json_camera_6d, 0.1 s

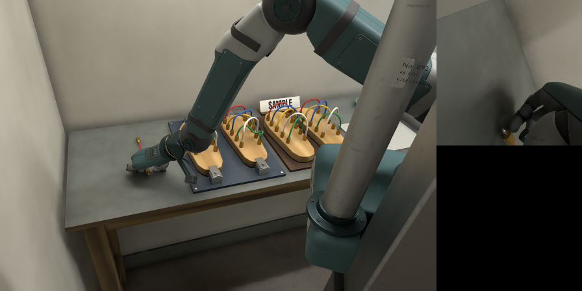R -194 71 906, -16 38 91, -99 -1 -17, 10, tips 16 29 106, 18 65 107, 6 44 75. Base. Camera 612, 6 -79 -61
{"arm": {"position": [-0.194, 0.071, 0.906], "rotation": [0.057, 0.924, -0.377, -0.986, -0.007, -0.166], "gripper": 0.010, "thumb": [0.016, 0.029, 0.106], "index": [0.018, 0.065, 0.107], "middle": [0.006, 0.044, 0.075]}, "base": [0.000, 0.000, 0.000]}

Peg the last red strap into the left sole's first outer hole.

{"arm": {"position": [-0.194, 0.073, 0.908], "rotation": [0.057, 0.924, -0.378, -0.986, -0.007, -0.167], "gripper": 0.006, "thumb": [0.017, 0.031, 0.107], "index": [0.018, 0.060, 0.107], "middle": [0.006, 0.044, 0.075]}, "base": [0.000, 0.000, 0.000]}
